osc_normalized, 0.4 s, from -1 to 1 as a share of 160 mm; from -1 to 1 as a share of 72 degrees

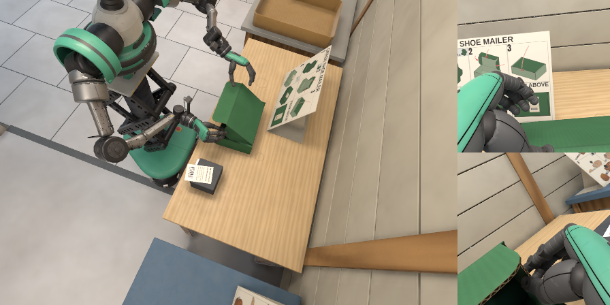R 504 -124 925, 87 41 -27, 47 -85 25, 0, tips 15 38 125, 21 56 127, 5 51 124, -12 49 120, -28 49 109. L 509 74 1040, 36 -46 -81, -92 -30 -24, 56, tips 15 -11 124, 21 -82 125, 4 -82 126, -13 -83 122, -27 -85 109. Base. Camera 635 -632 1840, -7 42 -91, 94 34 8

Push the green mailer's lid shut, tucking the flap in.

[0.000, 0.000, 0.000, 0.000, 0.000, 0.000, 1.00, 0.000, 0.000, 0.000, 0.000, 0.000, 0.000, 0.000, 0.000, 0.000, 0.000, 0.000, 0.000, 0.000, 0.000, 0.000, -0.097, -0.546, -0.062, 0.144, 0.117, -0.137, -0.18, 0.000, 0.000, 0.000, 0.000, 0.000, 0.000, 0.000, 0.000, 0.000, 0.000, 0.000, 0.000, 0.000, 0.000, 0.000, 0.000, 0.000, 0.000]
